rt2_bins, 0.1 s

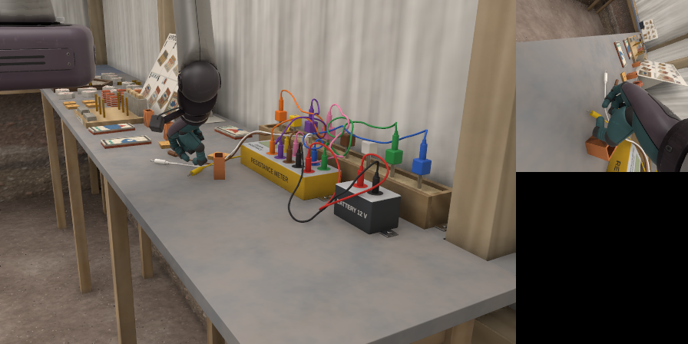R 381 182 27, 36 11 -93, -29 96 0, 10, tips 18 29 106, 17 65 108, 6 44 74, -10 40 66, -21 39 59. Base. Camera 28 -824 352, 43 85 -31, 89 -45 1

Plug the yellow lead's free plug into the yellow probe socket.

0 131 128 122 128 128 127 228 128 128 128 128 128 128 128 128 128 128 128 128 128 128 128 128 128 128
